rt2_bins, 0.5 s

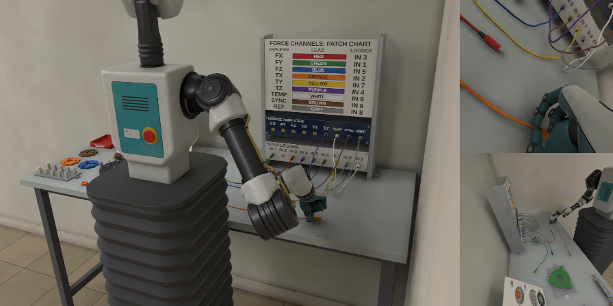R 278 -375 6, -1 -21 -98, 100 0 -1, 0, tips 17 38 105, 21 53 108, 7 44 64, -9 41 57, -21 41 52. Base. Camera -927 -660 736, 84 40 -36, 42 -91 -5

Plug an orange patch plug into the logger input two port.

0 137 135 140 126 118 187 255 127 126 129 127 130 130 128 128 129 128 129 129 128 128 129 128 128 128
